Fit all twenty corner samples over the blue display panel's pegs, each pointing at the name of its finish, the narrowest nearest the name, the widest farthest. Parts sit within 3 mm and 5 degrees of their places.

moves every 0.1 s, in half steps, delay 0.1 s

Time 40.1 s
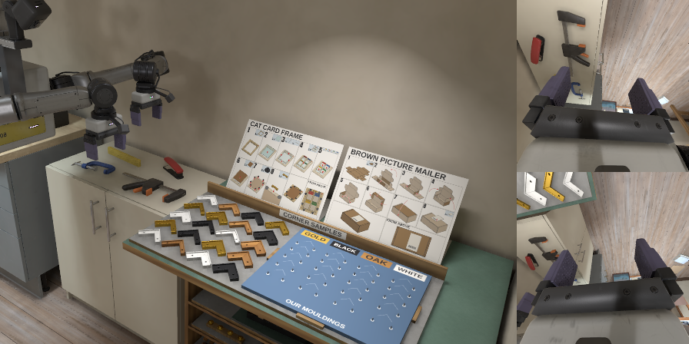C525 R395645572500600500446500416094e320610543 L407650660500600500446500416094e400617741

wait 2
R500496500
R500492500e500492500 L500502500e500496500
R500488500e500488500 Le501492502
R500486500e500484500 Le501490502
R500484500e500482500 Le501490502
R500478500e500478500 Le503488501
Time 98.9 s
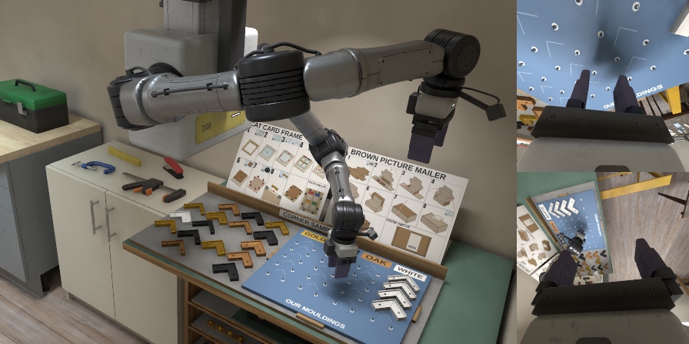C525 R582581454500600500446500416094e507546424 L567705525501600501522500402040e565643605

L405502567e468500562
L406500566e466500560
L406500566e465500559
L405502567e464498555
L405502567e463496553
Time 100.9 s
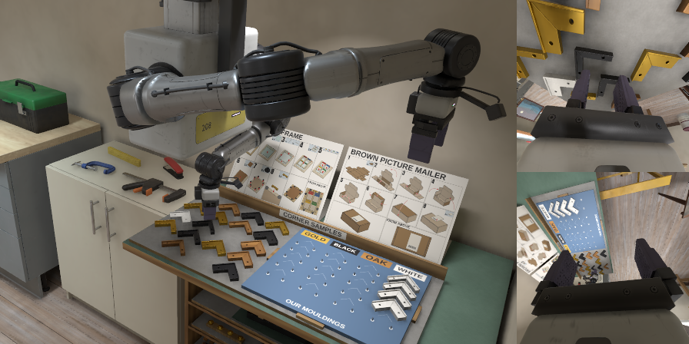C525 R582581453500600500446500416094e507546424 L468705593500600500520500402040e520637652

L406510566e448494514
L413520560e449498507
L421526555e452502502
L442528541e463504498
L461526528e475506494
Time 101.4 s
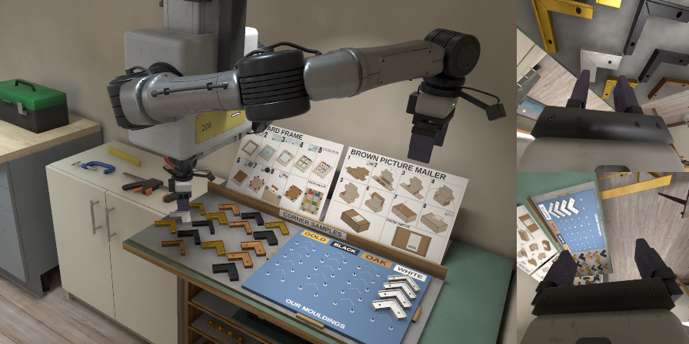C525 R582581454500600500446500416094e507546424 L445709609500600500520500402040e507636655

L480520515
L491516505
L499510503
hold
hold
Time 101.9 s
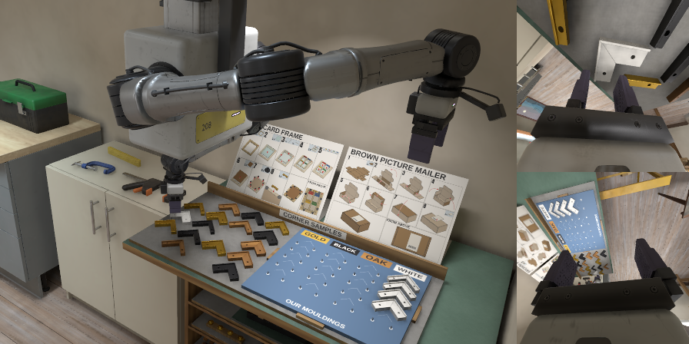C525 R582581453500600500446500416094e507546424 L439714613500600500520500402040e503637654

hold
L501510497
L501520496500498500500
L501528496
L499530498500498500500
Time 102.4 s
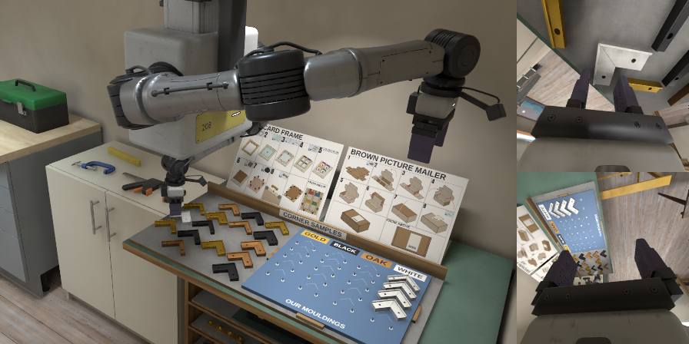C525 R582581453500600500446500416094e507546424 L439717612500600500521500402040e503638653

L501524502
L501518502
hold
hold
hold
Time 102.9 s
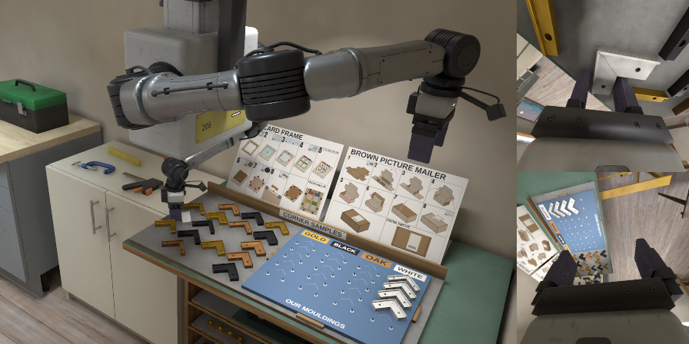C525 R582581454500600500446500416094e507546424 L439721612500600500522500402040e502639652

L500500500500500500460
hold
hold
hold
hold
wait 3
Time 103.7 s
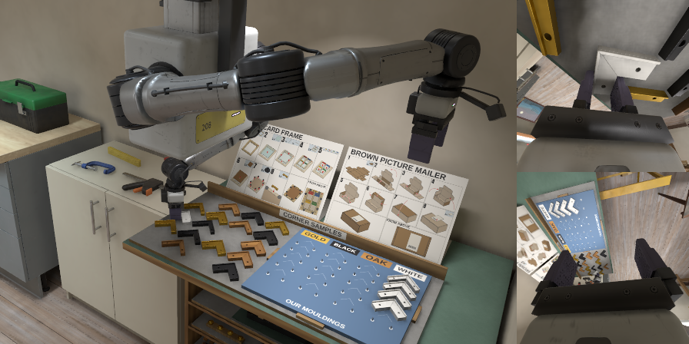C525 R582581454500600500446500416094e507546424 L439721612500600500522500402029e502639652

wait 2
L500482500
L500464500e508492510
L505450496
L515448488
L534448471
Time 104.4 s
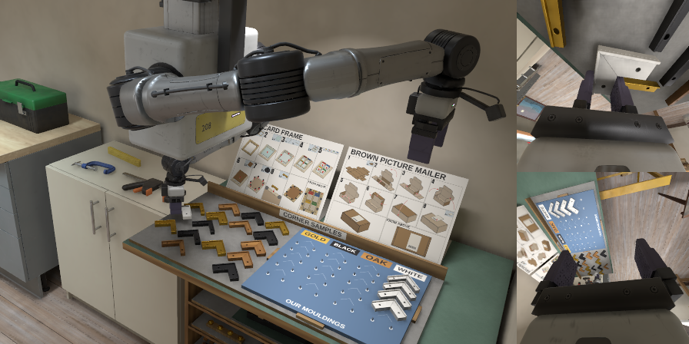C525 R582581453500600500446500416094e507546424 L440714612500600500522500402029e503638654

L556456455
L576470438e544504493
L585482428e547512484
L590494424e547518477
L589498427e545518476
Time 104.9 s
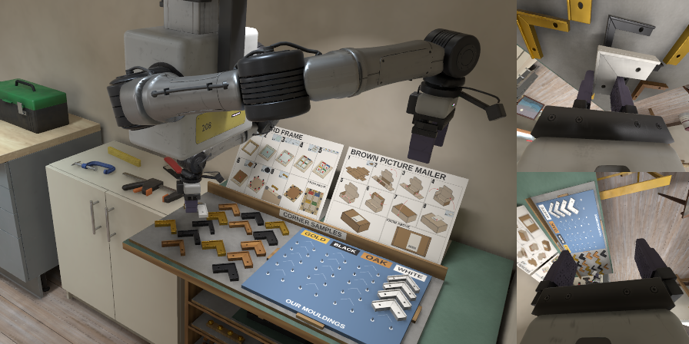C525 R582581453500600500446500416094e507546424 L457705598500600500522500402029e512637654

L589500427e543520472
L589500427e542520469
L588502425e543522464
L589502427e544522462
L589500427e545520459
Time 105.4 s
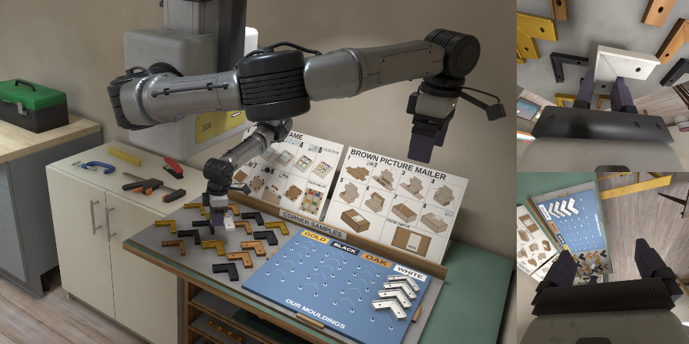C525 R582581454500600500446500416094e507546424 L480705579500600500522500402029e523642647

L591500426e546520455
L590500424e545520453
L588500425e544518451
L589500427e544516449
L589500427e543514447
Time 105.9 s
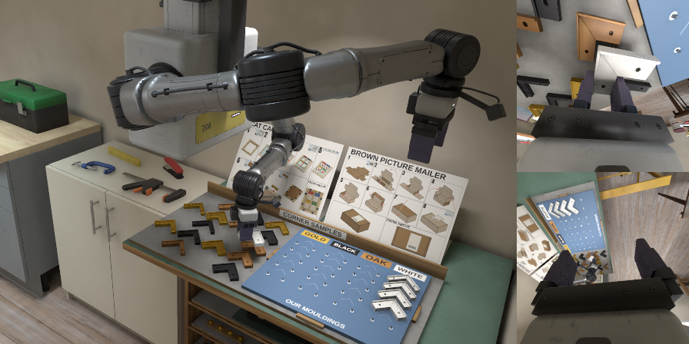C525 R582581454500600500446500416094e507546424 L504705560500600500522500402029e535647635

L589500427e542512445
L589500427e542508443
L589500427e541508441
L589500427e539506440
L589500427e538504438
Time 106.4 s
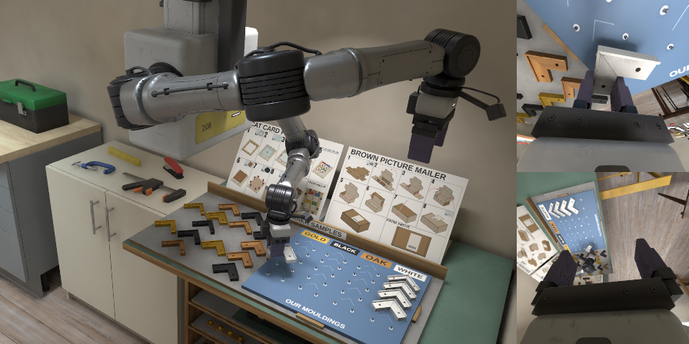C525 R582581454500600500446500416094e507546424 L527705541500600500522500402029e547649621

L588498425
L590500424
L589500427
L589500427
L589498427e535490429
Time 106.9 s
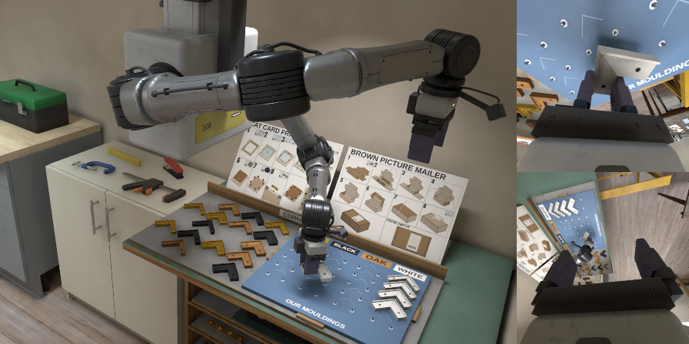C525 R582581453500600500446500416094e507546424 L550705523499600500522500402029e556650605

L589498427e534486427
L589500427e529486424
L589504427e523488420
L587508428499500498500e520486417
L582514431e516484418
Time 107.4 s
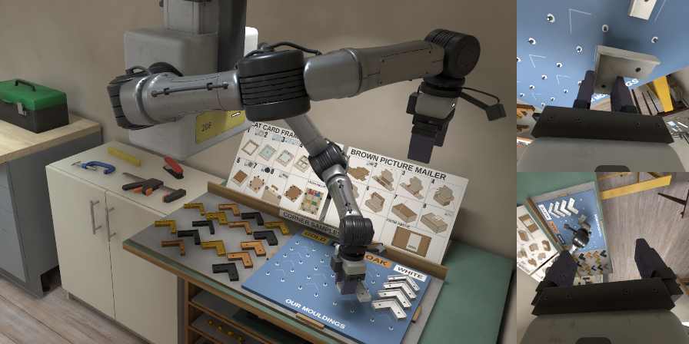C525 R582581454500600500446500416094e507546424 L574706504499600500522500402029e564647586

L574520439
L556524455
L538522470
L518520485
L508514493
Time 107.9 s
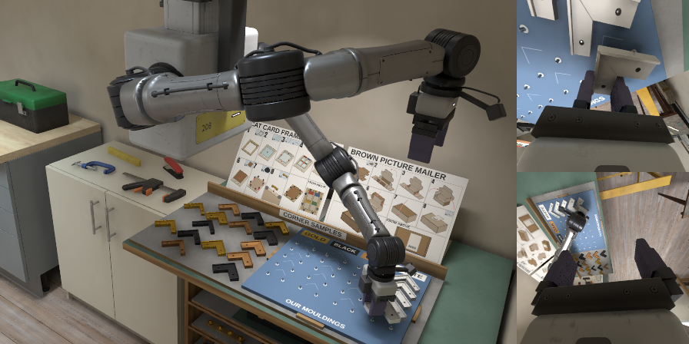C525 R582581454500600500446500416094e507546424 L589711491500600500522500402029e566644568

hold
hold
L501502502
hold
hold
hold
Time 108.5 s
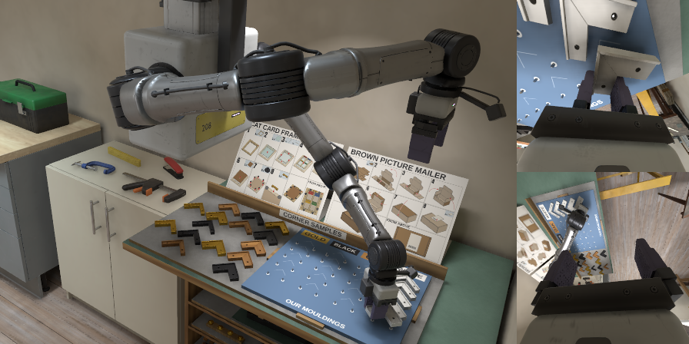C525 R582581454500600500446500416094e507546424 L589712491500600500522500402029e565644566

L500504500502500499500
L500510500
L500514500502500499500
L500516500
L500516500
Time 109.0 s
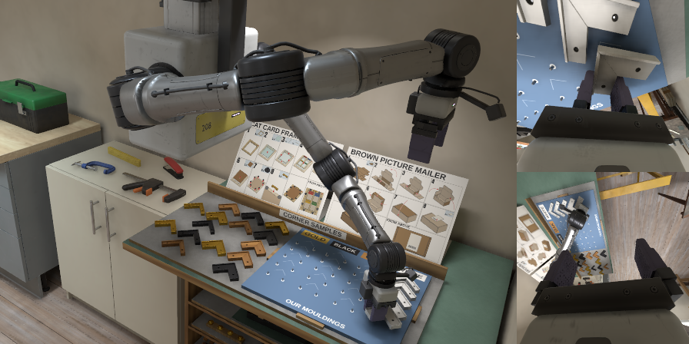C525 R582581453500600500446500416094e507546424 L589715491501600501522501402029e565644565

L500516500
L500514500
L500512500
hold
hold
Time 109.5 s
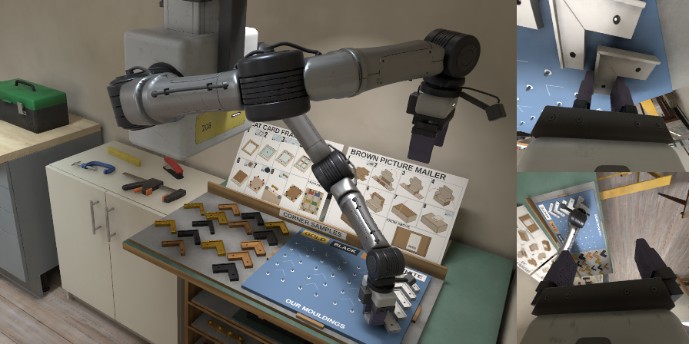C525 R582581453500600500446500416094e507546424 L589718491501600501522501402029e563645563

L500502500
hold
L500502500500500500510
L501502502500500500504
hold
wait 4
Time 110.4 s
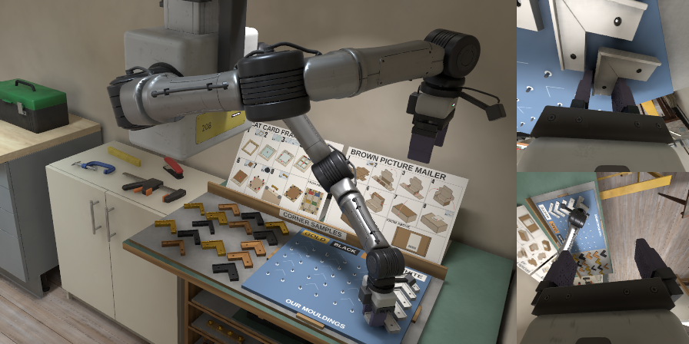C525 R582581453500600500446500416094e507546424 L589719491500600501522501402033e563645563

hold
L499482498
L497464499
L495452504
L486452509
L461458522e511500543
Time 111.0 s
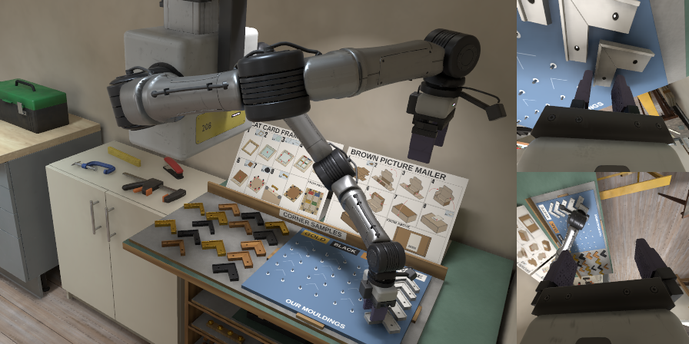C525 R582581453500600500446500416094e507546424 L589712491501600501522501402033e565644566

L438466534500500500491
L414482546
L402494553
L396500555
L399502556e473520558
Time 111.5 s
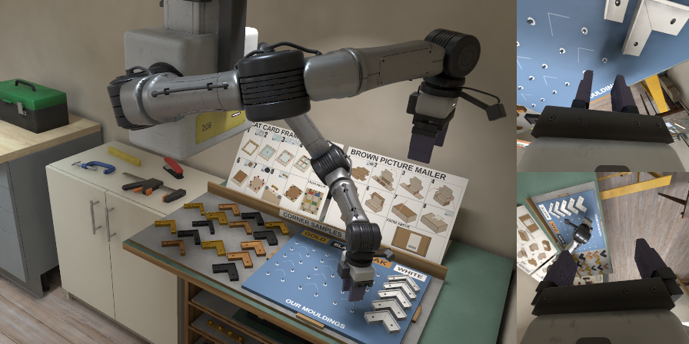C525 R582581453500600500446500416094e507546424 L572705500501600501522500402027e563647580

L400502554e474518553
L400502554e471518550
L398502554
L400500554
L400500554
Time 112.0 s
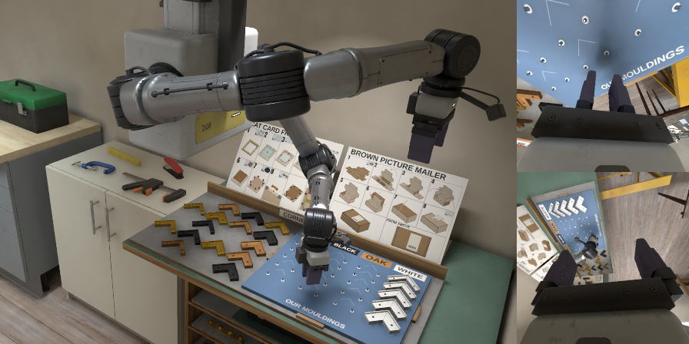C525 R582581454500600500446500416094e507546424 L546705514501600501522500402024e556653595

L400500554e461514541
L400502554e461514539
L400500554e458514538
L398500554501500502500e454514537
L400500554e451512536
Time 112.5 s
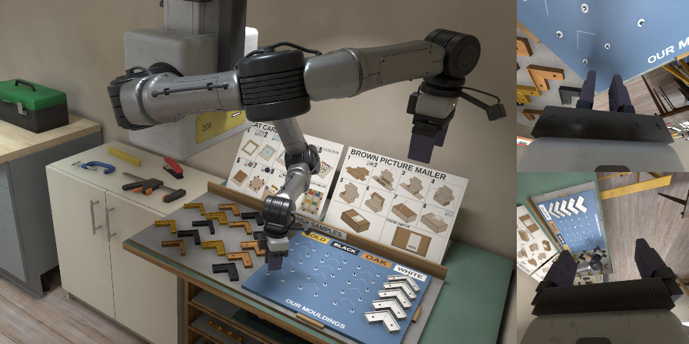C525 R582581453500600500446500416094e507546424 L520705528501600501522500402024e545657605

L400502554e448512535
L398502554e446510533
L400500554e445508532
L400500554e443506532
L400500554e441506531
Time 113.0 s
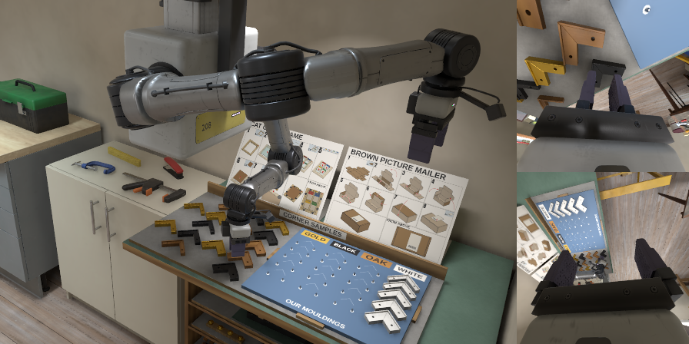C525 R582581454500600500446500416094e507546424 L494705541500600501522500402024e531659614

L400500554e440504529
L400500554e442502528
L400502554e440500527
L400506554498500501500e440498527
L400510554e441496525
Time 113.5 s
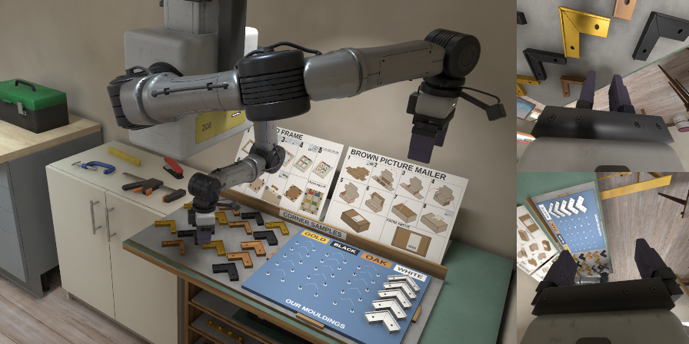C525 R582581453500600500446500416094e507546424 L468705555500600501522501402024e515660621

L408518551e445494519
L416524544e451494513
L436528535
L457528523
L479522513
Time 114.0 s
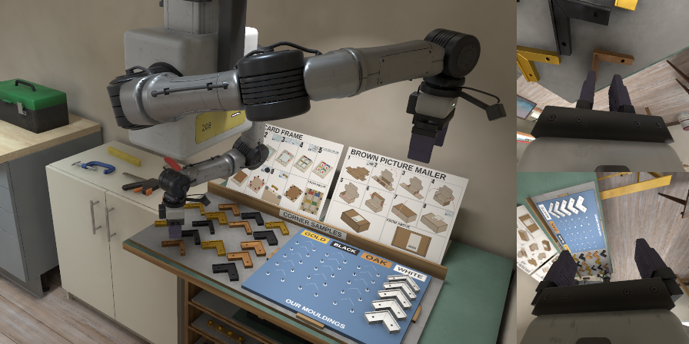C525 R582581454500600500446500416094e507546424 L445710567500600500522500402024e502659625

L491514505
L498508501
hold
hold
hold
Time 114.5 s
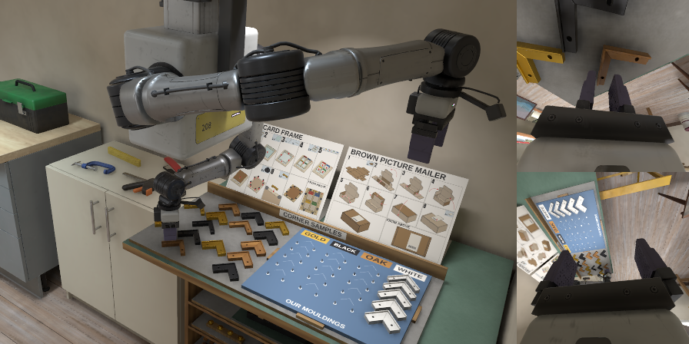C525 R582581454500600500446500416094e507546424 L442714568500600500522500402024e500659625

L500510500
L500520500
L499528498
L499530498e505506490
L500524500
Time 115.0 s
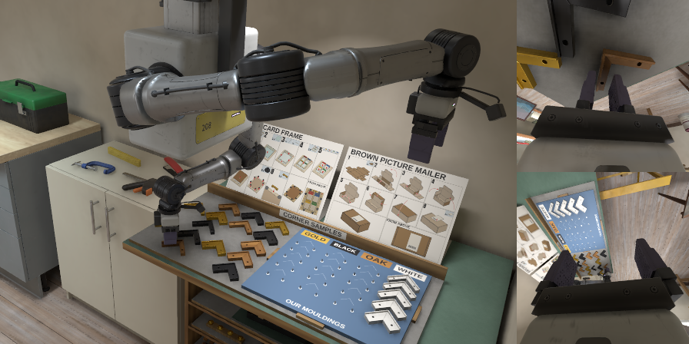C525 R582581454500600500446500416094e507546424 L442718568500600500522500402024e500659625

L502518499
hold
hold
hold
L501500502500500500476
hold
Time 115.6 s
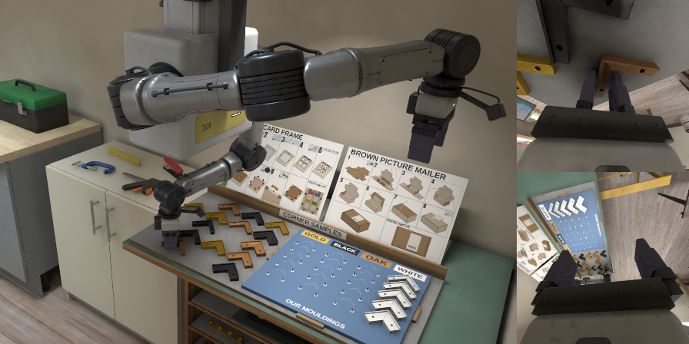C525 R582581454500600500446500416094e507546424 L442721568500600500522500402024e500660623

hold
hold
hold
hold
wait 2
L500482500
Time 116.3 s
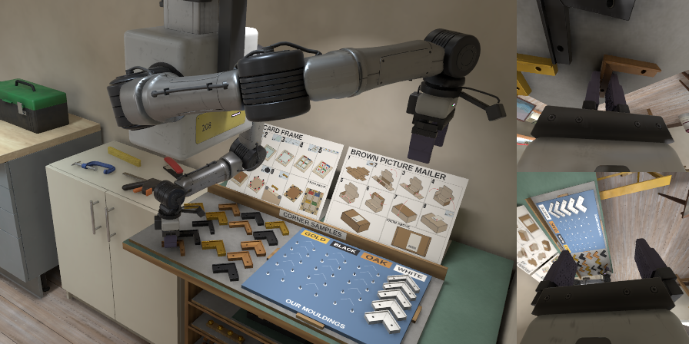C525 R582581454500600500446500416094e507546424 L442721568500600500522500402013e501660624

L500464500
L506452500
L516448497e511496509
L542448494e530496509
L571456490e551492512
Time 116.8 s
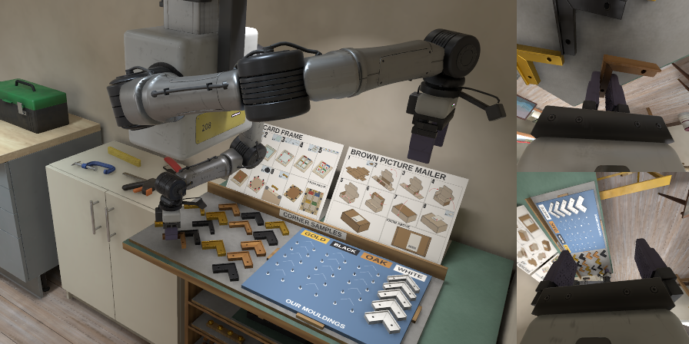C525 R582581454500600500446500416094e507546424 L444712568500600500522500402013e501659626

L597470488e566490513
L607482484e576486512
L612492482e579484509
L613498484e579480509
L611502485e578476507
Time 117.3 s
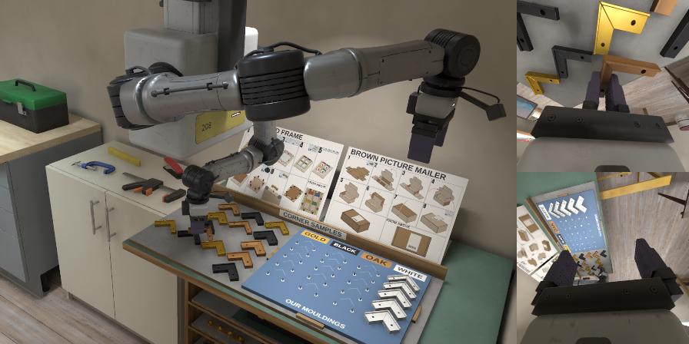C525 R582581453500600500446500416094e507546424 L467705565500600500522500402013e518656629

L611502485e576472506
L613500484e576468506
L613500484e573468504
L613500484e569464504
L612500482e565462503
